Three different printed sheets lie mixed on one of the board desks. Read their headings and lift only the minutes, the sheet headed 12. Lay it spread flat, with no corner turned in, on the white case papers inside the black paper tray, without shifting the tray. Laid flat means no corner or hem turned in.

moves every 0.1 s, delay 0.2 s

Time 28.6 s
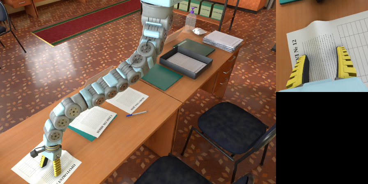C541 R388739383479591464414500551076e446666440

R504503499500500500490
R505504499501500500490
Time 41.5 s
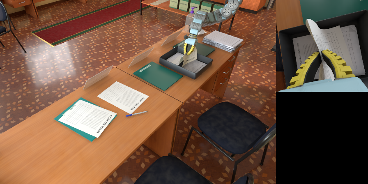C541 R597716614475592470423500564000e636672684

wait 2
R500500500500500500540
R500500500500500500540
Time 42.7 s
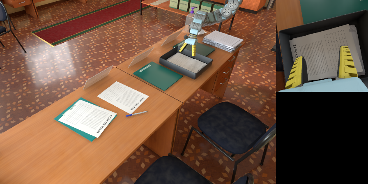C541 R597716615475592470423500564088e636672684

R501484501
R505476505e495484505
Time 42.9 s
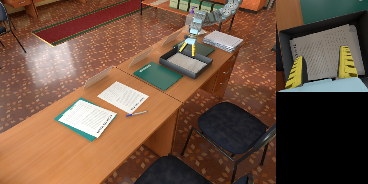C541 R597715615475592470423500564088e636672684

R509471509
R513469515
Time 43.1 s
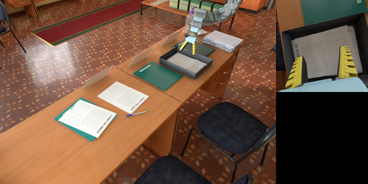C541 R598711615475592470423500564088e635671684

R517470519
R517475518
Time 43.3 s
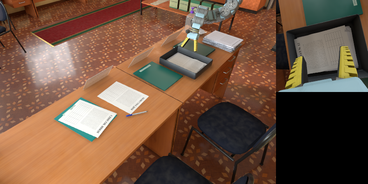C541 R600704618474592470423500564088e634666687

R515481516
R512486512
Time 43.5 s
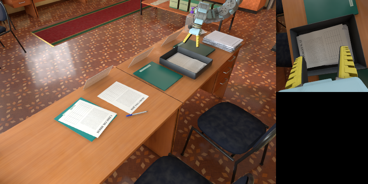C541 R605697622474591469423499564088e633663691

R508491509
R504496504e497477514
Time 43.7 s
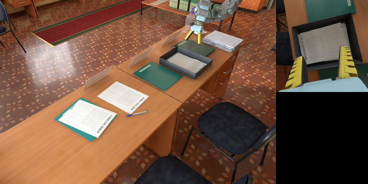C541 R608694626474591469423500564088e633662694

Re498481510
hold
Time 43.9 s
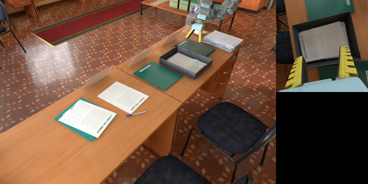C541 R609692627474592469423500564088e632660696

hold
hold
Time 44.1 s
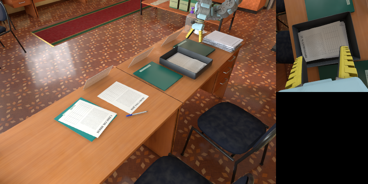C541 R609692627475592470423500564088e632656698

hold
hold
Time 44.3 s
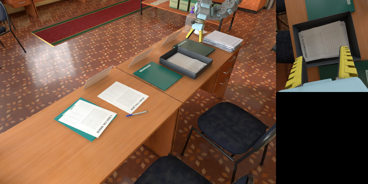C541 R609692627475592470423500564088e632655698

hold
hold
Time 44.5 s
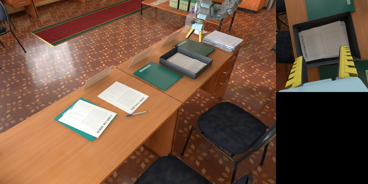C541 R609692627475592470423500564088e632656698

hold
hold
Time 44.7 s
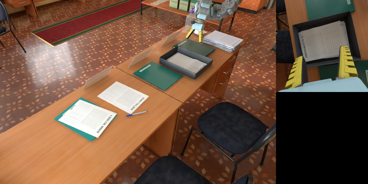C541 R609692627475592470423500564088e632656698

hold
hold
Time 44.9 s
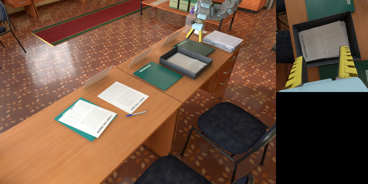C541 R609692627475592470423500564088e632656698

done
